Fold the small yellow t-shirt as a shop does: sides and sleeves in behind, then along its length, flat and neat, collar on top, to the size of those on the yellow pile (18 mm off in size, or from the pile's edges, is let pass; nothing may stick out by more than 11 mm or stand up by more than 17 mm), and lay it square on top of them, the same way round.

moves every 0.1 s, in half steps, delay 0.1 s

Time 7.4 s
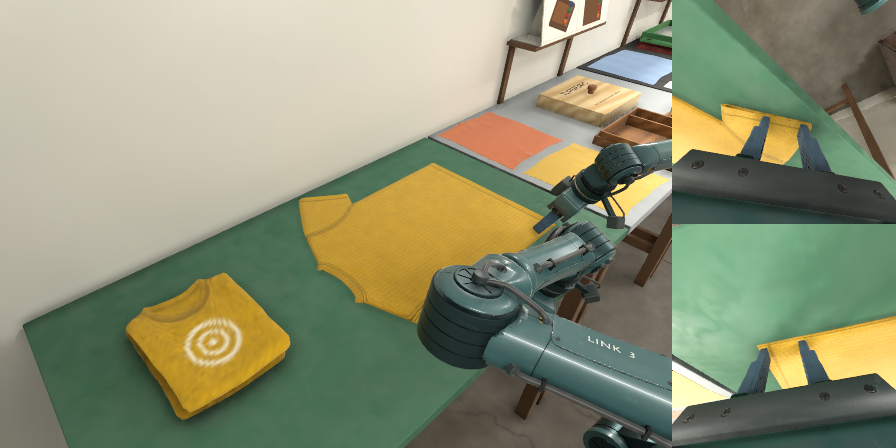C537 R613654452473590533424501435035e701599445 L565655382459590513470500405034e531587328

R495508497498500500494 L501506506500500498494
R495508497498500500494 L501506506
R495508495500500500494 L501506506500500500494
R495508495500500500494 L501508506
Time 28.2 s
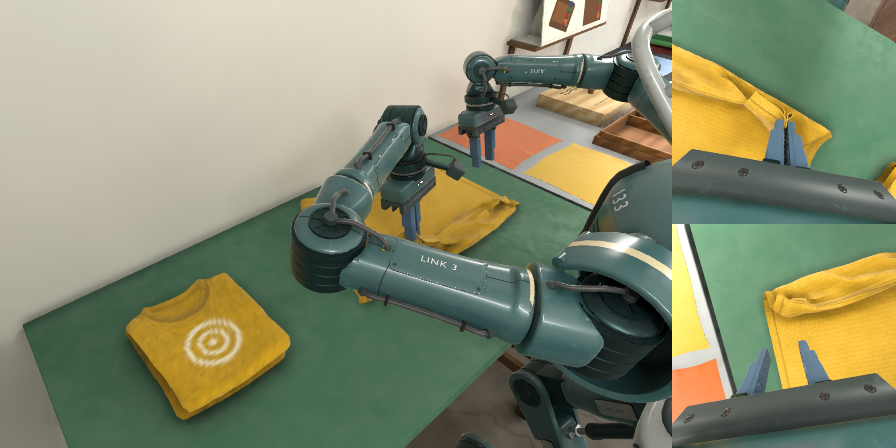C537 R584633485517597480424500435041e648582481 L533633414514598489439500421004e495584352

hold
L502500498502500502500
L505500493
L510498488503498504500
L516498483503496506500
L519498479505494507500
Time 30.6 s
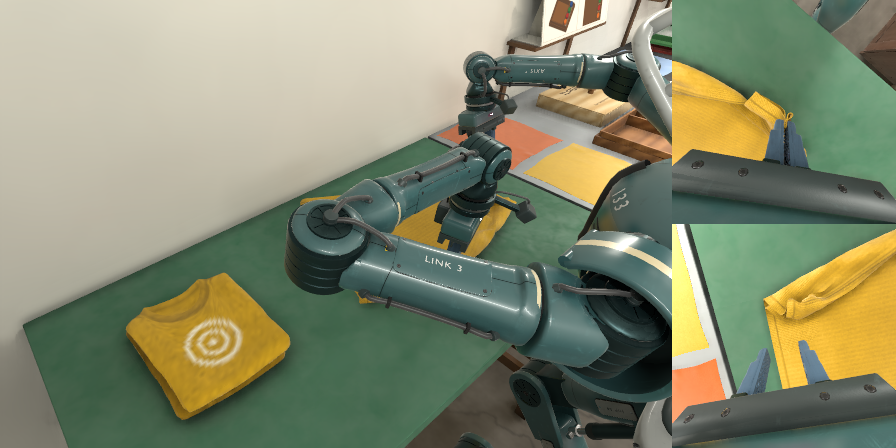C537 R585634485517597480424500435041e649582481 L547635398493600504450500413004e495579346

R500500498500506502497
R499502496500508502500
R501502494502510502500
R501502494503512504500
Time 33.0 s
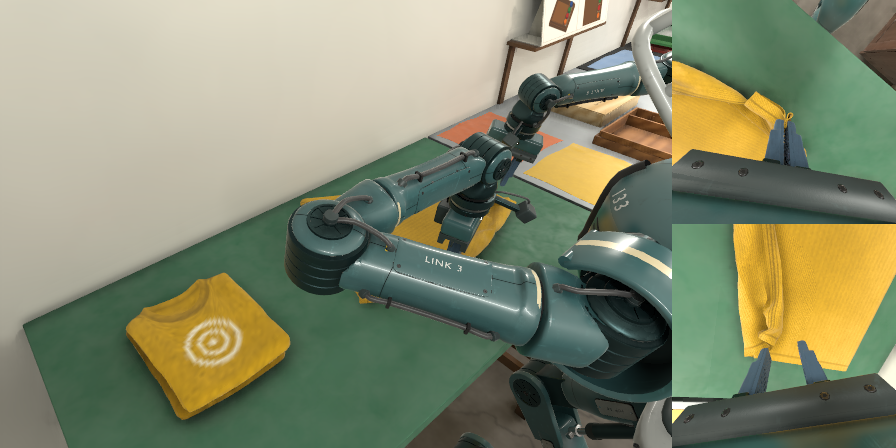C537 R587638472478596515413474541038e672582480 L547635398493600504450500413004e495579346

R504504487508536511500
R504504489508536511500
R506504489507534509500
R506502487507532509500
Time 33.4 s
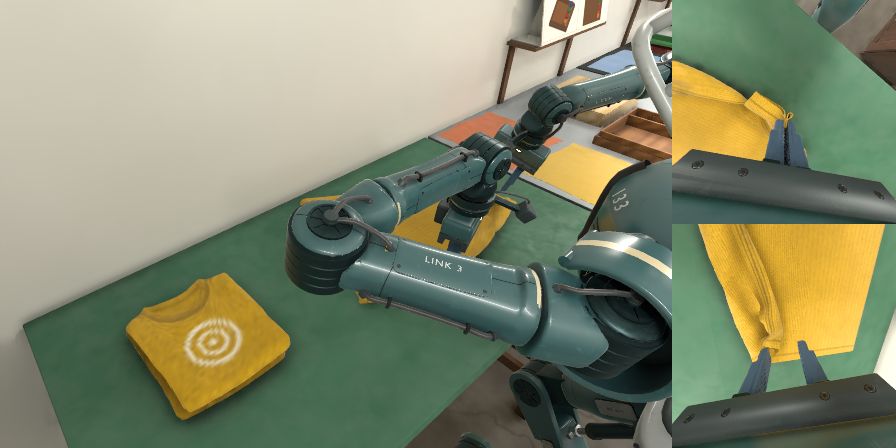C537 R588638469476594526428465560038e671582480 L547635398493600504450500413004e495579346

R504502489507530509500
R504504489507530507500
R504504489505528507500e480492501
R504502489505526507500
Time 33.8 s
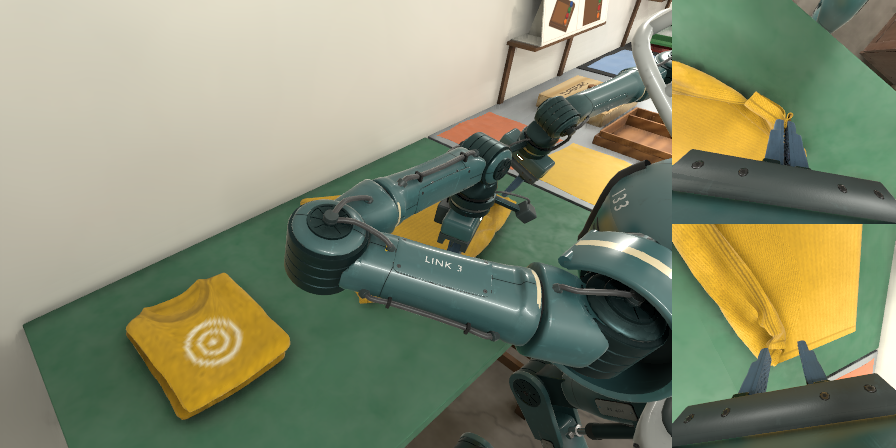C537 R589639467477591535443459571038e668581481 L547635398493600504450500413004e495579346

R505502491505524507500
R505502493505522505500
R505502493505522505500
R503500493505518505500
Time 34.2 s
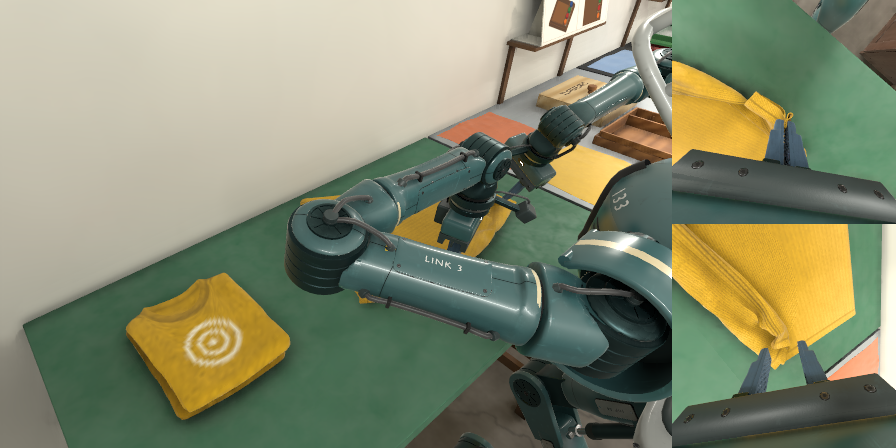C537 R590639466480588542458453578038e664581481 L547635398493600504450500413004e495579346

R503502493505516503500
R503502495503514504500
R503502495502510502500
R502500498502508502500
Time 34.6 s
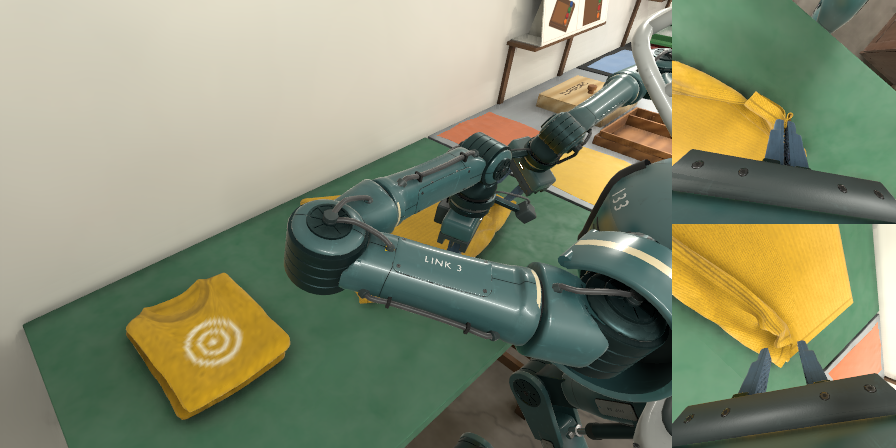C537 R590640465482587546467450580038e661581481 L548635398493600504450500413004e495579346

hold
R500500498500504500500
R502500498500502500500
R500500500
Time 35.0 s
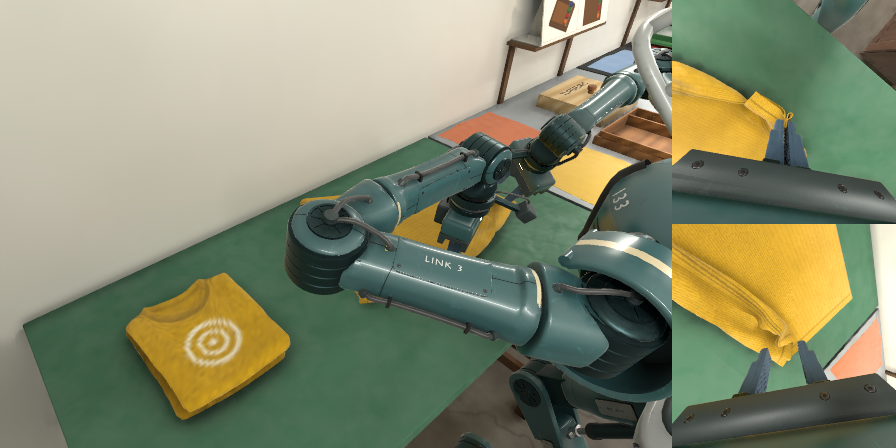C537 R590640464483587547470450581038e660581481 L547635398493600504450500413004e495579346

hold
hold
R500504502
R500506502
R499510504
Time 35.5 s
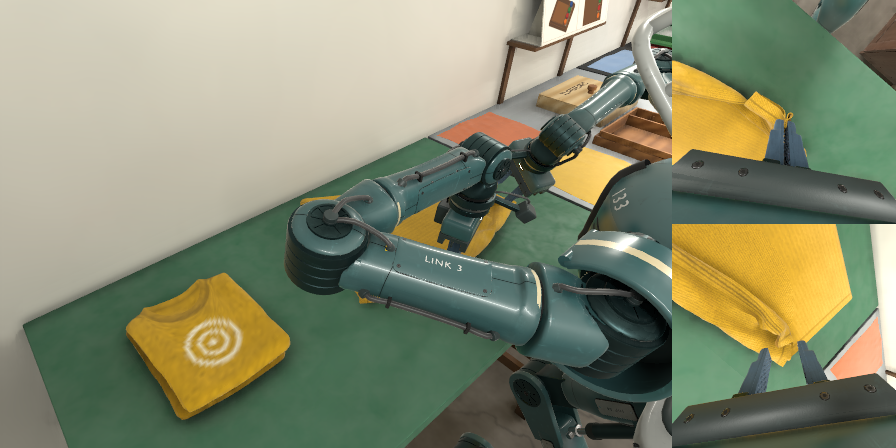C537 R591640465483587547470450581038e660581481 L547635398493600504450500413004e495579346

R497516509
R496520511
R496522511
R496524511
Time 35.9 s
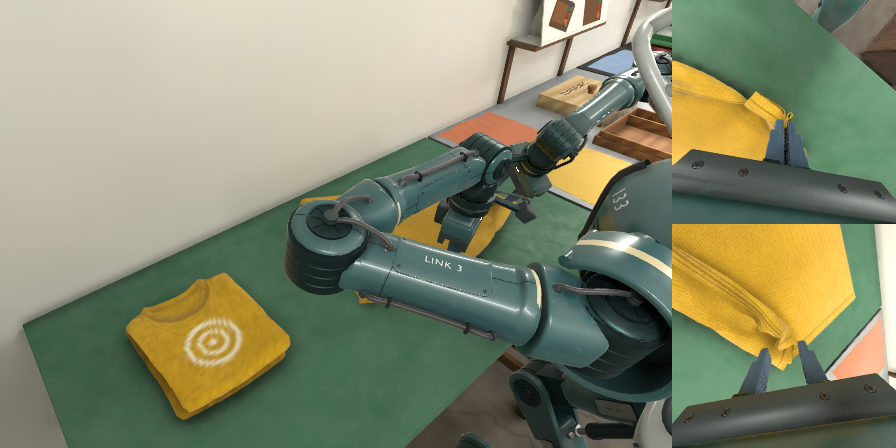C537 R590644467483587547470450581038e660583482 L547635398493600504450500413004e495579346

R496524511
R496520511
R496516511
R497512507
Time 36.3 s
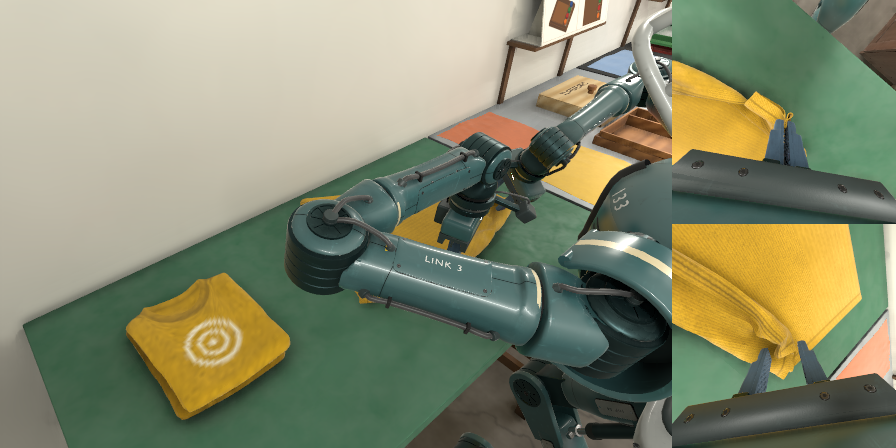C537 R589648469483586547470450581038e660586482 L547635398493600504450500413004e495579346

R499508504
hold
R500502500
hold
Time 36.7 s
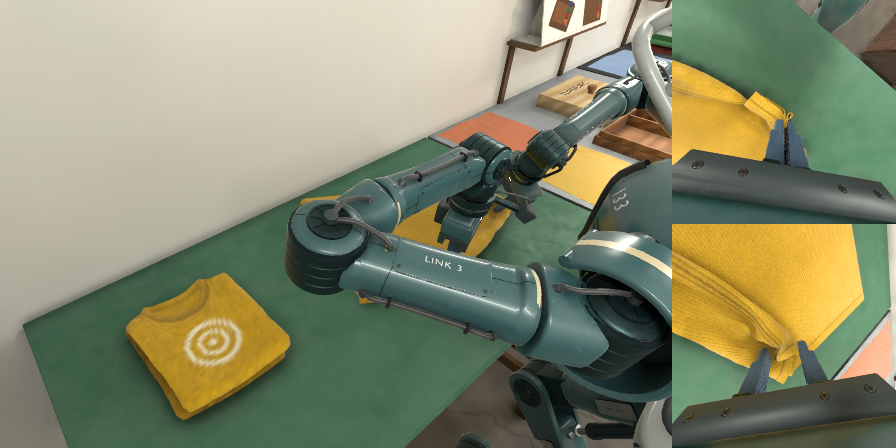C537 R589650470483587547470450581038e660587482 L547635398493600504450500413004e495579346

R500500500
hold
R500500500500500500494
R500500500
hold
R500500500500500500494
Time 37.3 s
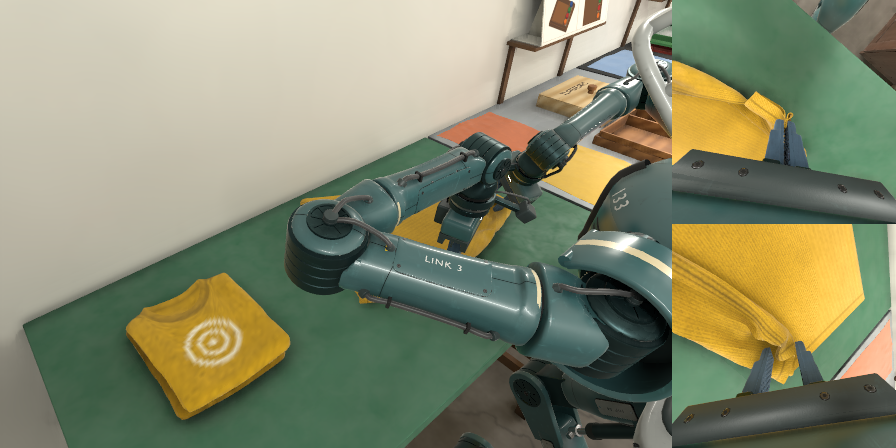C537 R589650470483587547470450581032e660587482 L547635398493600504450500413004e495579346

hold
R500500500500500500494
hold
R500500500500500500494
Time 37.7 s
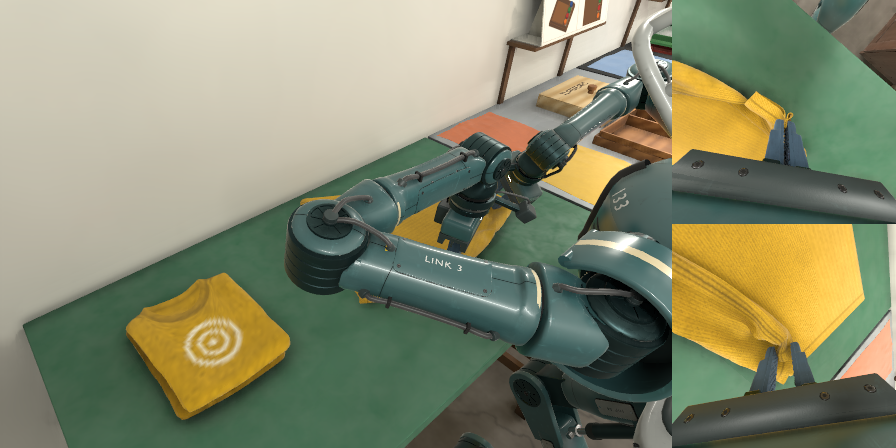C537 R589650470483587547470450581020e660587482 L547635398493600504450500413004e495579346

hold
R500500500500500500495
hold
R500500500500500500497
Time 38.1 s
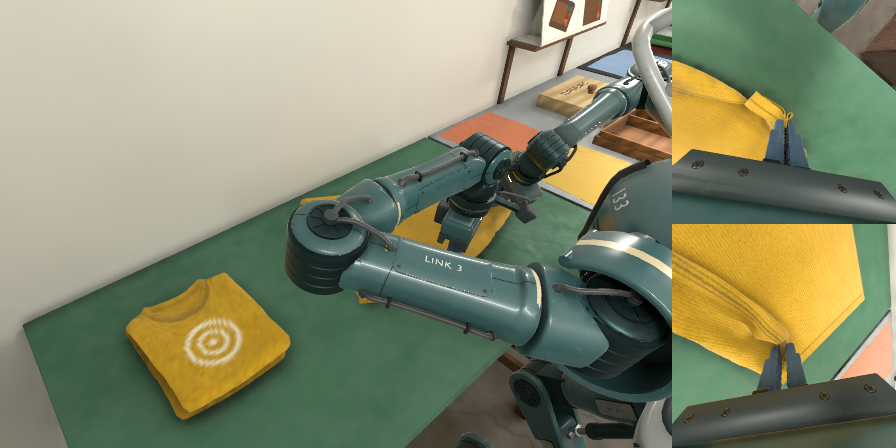C537 R589650470483587547470450581008e660587482 L547635398493600504450500413004e495579346

hold
R500500500500500500497
hold
hold
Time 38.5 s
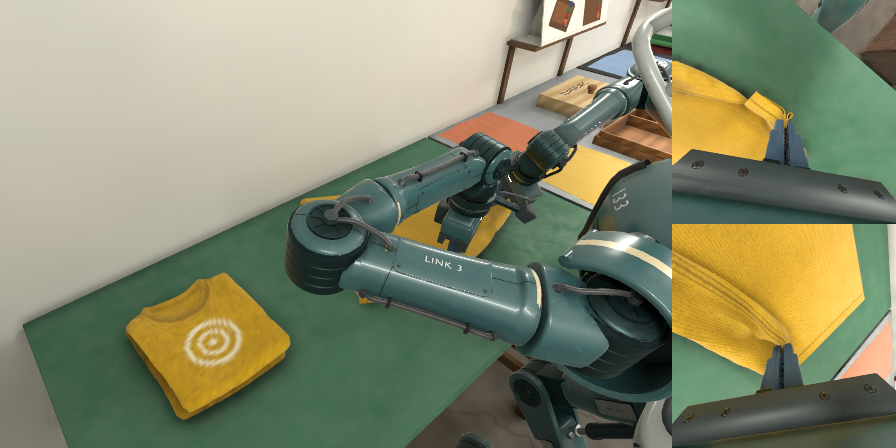C537 R589650470483587547470450581003e660587482 L547635398493600504450500413004e495579346

R500500500500500500504
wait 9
R500498500
R502496500498498500500
R504492499
R508490499498496498500 L502500500
R510488498495494497500e518484497
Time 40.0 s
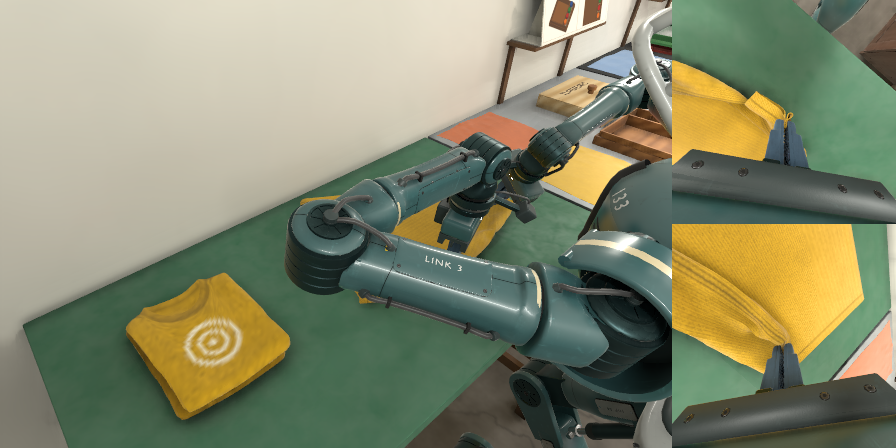C537 R589648469482587546468451581003e662586482 L548635398493600504451500413004e495579346

R512486498493492497500 L502500500
R514482498493490497500
R518480497493490497500 L502500500
R520480497491490497500 L504500501502500502500
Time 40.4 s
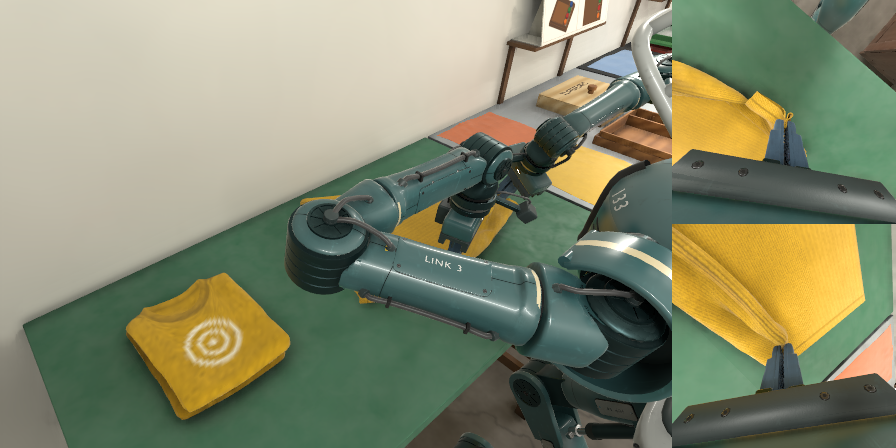C537 R593644469481590539461456581003e668583481 L548635398493600504451500413004e495579346

R521482495489488496500
R523484492491488495500 L502500500500500500500
R523486490491488495500 L502500500
R527490490491488493500
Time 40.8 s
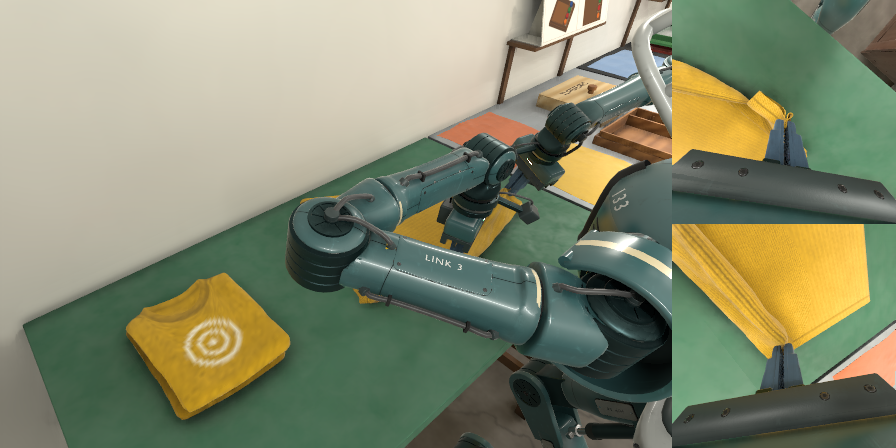C537 R597641467481593532453462580003e676583479 L549635398492600505450500413004e495579347

R528492488491488493500 L504500501
R530496485491490493500
R528498486491490493500
R528500486491490493500 L502500500
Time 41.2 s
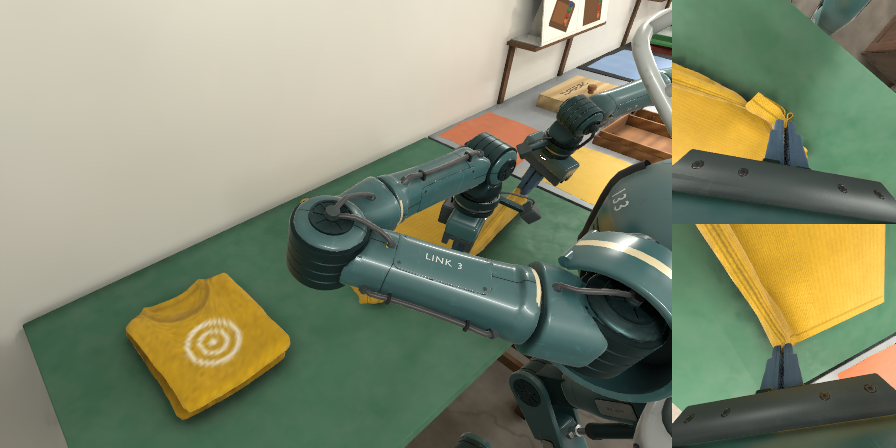C537 R603640464483595524445470578003e683583477 L549635398492600505450500413004e495579348

R526500486493490493500 L504500499
R524502486493492495500
R520502487493492495500
R519504489495494497500 L502500502
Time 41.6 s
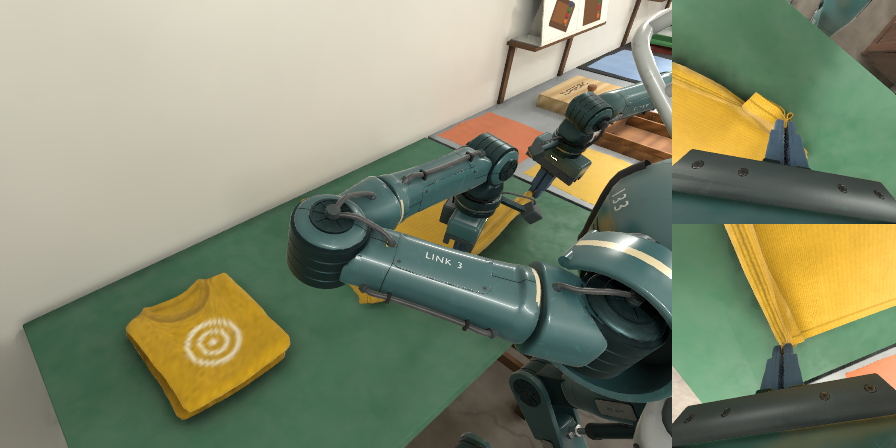C537 R609641461485597518439477575003e688584475 L550635398492600505450500413004e495579348

R515502492495496497500
R509502495
R506500497498498498500
hold
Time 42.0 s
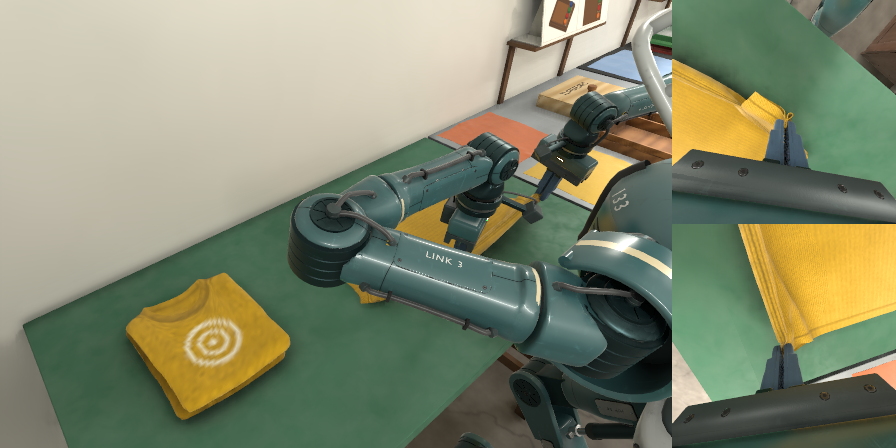C537 R611641460486598516437479575003e690585475 L550635398492600505450500413004e495579348

hold
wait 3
L498498500
R498500502498500498500 L496498503
R497500505497500496500 L495498507500500498500
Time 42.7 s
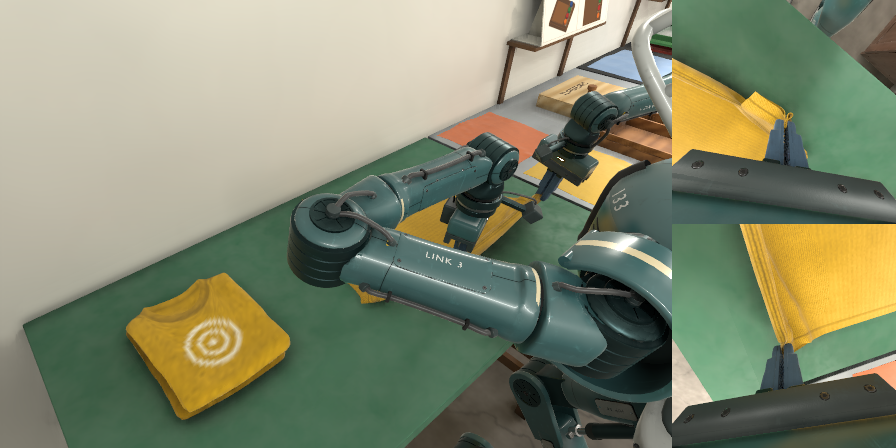C537 R611641460487598515437480575003e689585475 L550635398492600505450500413004e495579348

R495500505495500495500 L493500509497502494500
R495500507493500495500 L491498509497502492500
R493500509491500493500 L488498512495502493500
R493500509491500491500 L486498516495504493500
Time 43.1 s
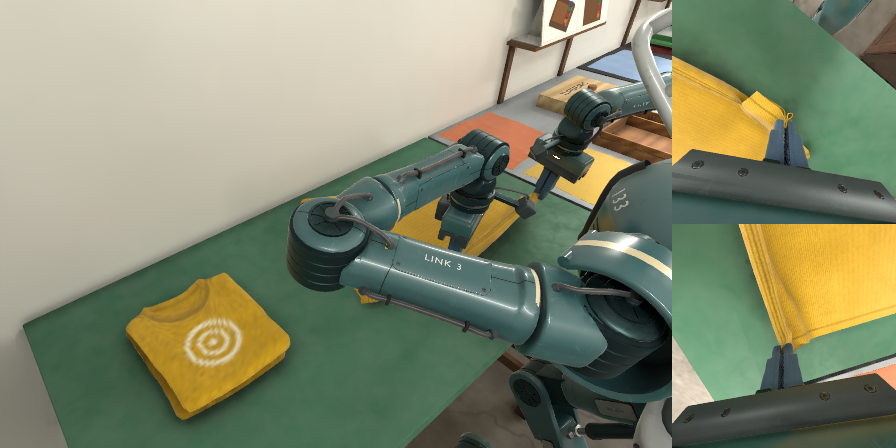C537 R610641461490599511436485576003e687584476 L548635400496600503450501414004e495580347

R491500509490500489500 L483498519495504491500
R490498512488500488500 L481498521495504491500
R488500514486500488500e471488509 L479498523494504489500
R486502516484500486500 L478502526492504487500
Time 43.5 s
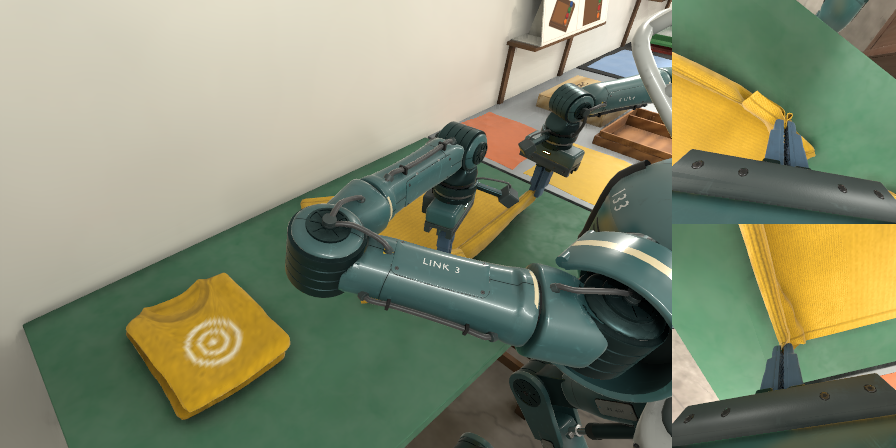C537 R608640464498600503436497576003e681583478 L544634404503600498447500415004e495582347

R486502516484500486500 L476504528492504487500
R486504516484500486500 L474506530492504487500
R486504516484500486500 L475510532492506487500
R485508519483500484500 L473514533492506487500
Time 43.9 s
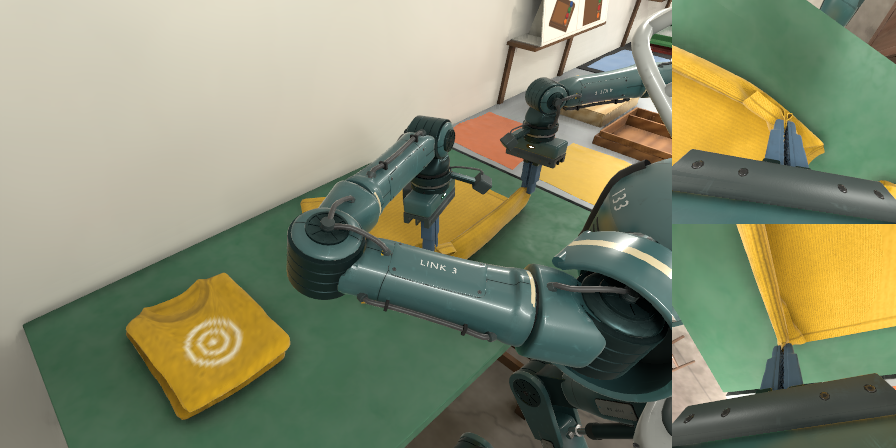C537 R605641467509599489436514576003e674582480 L538636411514599491444500417004e495585350

R485510519483500484500 L473516533490506487500
R484512517483500484500 L473520533490504487500
R486512516483500484500 L474522530492504487500
R488514516483500484500 L474524528492506487500
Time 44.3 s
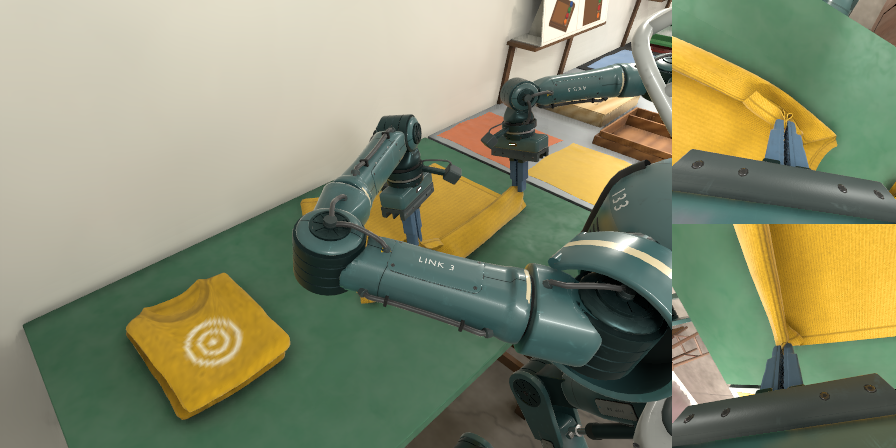C537 R602643471519596478438529573003e664584481 L533639417522596484441500419004e496589356

R490514514484500486500 L478524526492506489500
R490516512484500486500 L481524523493506491500
R492514511486500488500 L485522521495504493500e510510525
R493514509488500490500 L485520519495504495500e510508525
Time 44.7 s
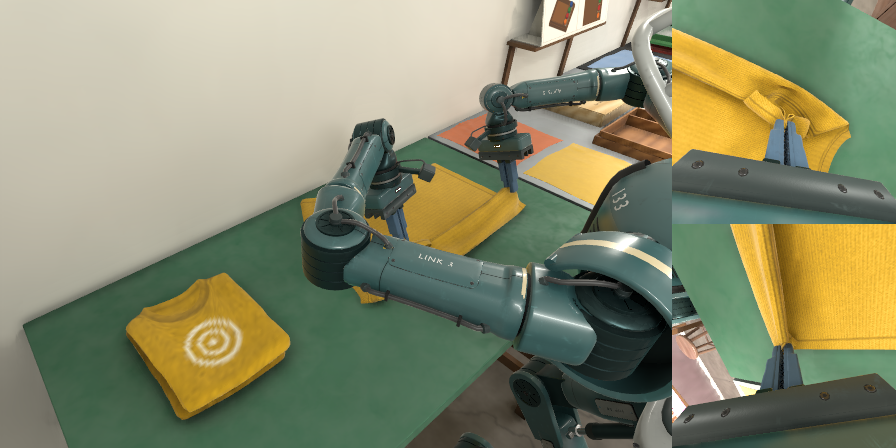C537 R599646474529590466442544568003e656586482 L529644422529593477438500422004e498593362

R493514507488500490500 L486520514495504495500e510510523
R495514505488500490500 L490520512495504495500e509510521
R495512505491500491500 L491516509497504494500
R497510505493500493500 L493512509497504494500
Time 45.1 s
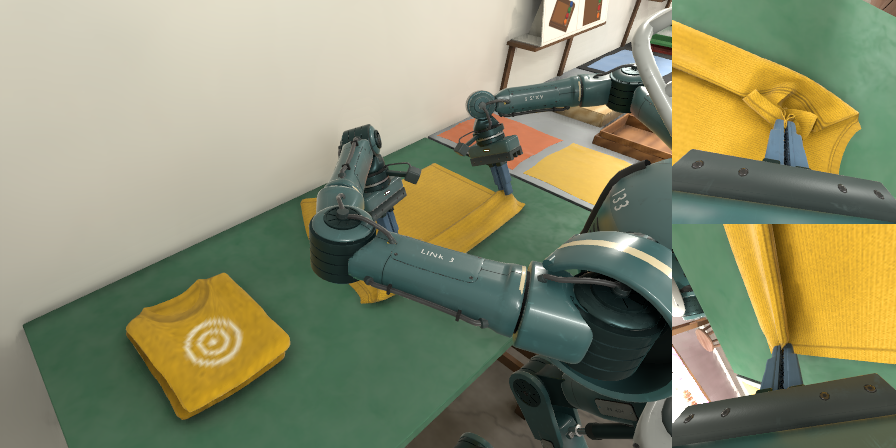C537 R598649475535584459446554564003e650590482 L526648425532591473435500424004e500595366

R497510505493500493500 L495512507497502496500
R499508504493500495500 L495510507497502496500
R498506502495500495500 L495508505498502498500
L497506505498502498500
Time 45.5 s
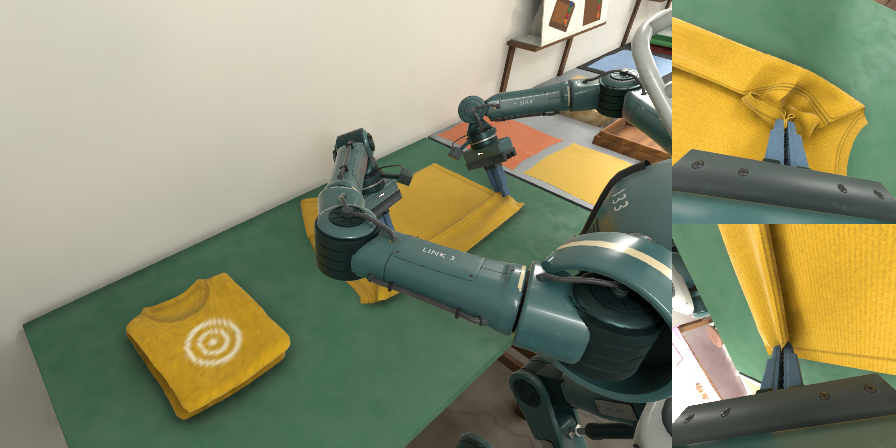C537 R598651476539580454448560561003e646591482 L525651427535589470434500425004e502596369

R498502500498500498500
hold
R500500500
hold
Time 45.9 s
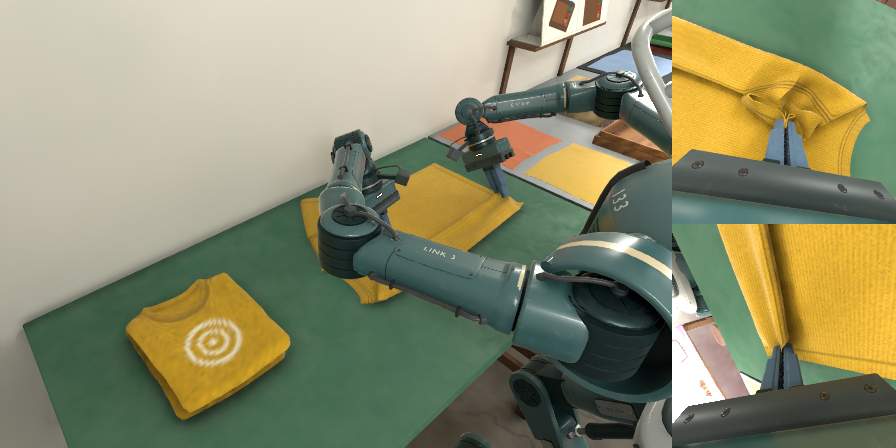C537 R597651476540579453449561560003e646592482 L525651427535589469433500425004e502597369

hold
hold
L498500502498502498500
L497500505497504496500
L495500505497506496500
